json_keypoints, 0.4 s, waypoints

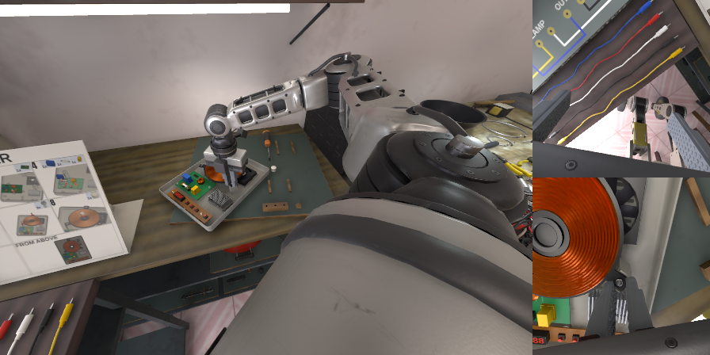R 419 -304 875, 0 0 -100, -93 -37 0, 13. L 403 295 1081, 0 0 -100, 0 -100 0, 110. Base. Head -52 45. Camera 90 -64 1285, 44 -56 -71, -79 -62 0
{"right": {"points": [419.6, -304.5, 994.6, 434.6, -298.1, 874.6, 404.3, -310.2, 874.6]}, "left": {"points": [403.1, 295.4, 1200.9, 403.1, 230.2, 1081.0, 403.1, 360.2, 1080.7]}, "base": [0.0, 0.0, 0.000], "head": [-0.908, 0.785]}

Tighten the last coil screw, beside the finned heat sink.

{"right": {"points": [417.7, -306.0, 994.7, 427.4, -293.1, 874.6, 406.9, -318.4, 874.7]}, "base": [0.2, 0.0, 0.000]}
